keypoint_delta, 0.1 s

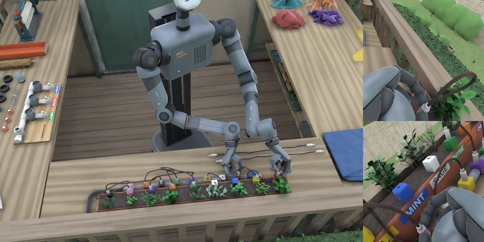R 236 1359 706, 55 51 -66, -82 20 -54, 0, tips 17 35 107, 25 58 109, 6 45 63, -14 43 56. L 399 1282 661, -31 53 -79, -95 -23 22, 0, tips 16 -35 107, 25 -57 110, 6 -45 63, -14 -44 56. Base. Camera 1412, -2 80 61, 100 3 0

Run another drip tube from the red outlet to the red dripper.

R500505500500500500500500500t503507498i499491494m500500500r500500501 L500506500500500500500500500t503492497i499510494m500500500r500500500 B500500500
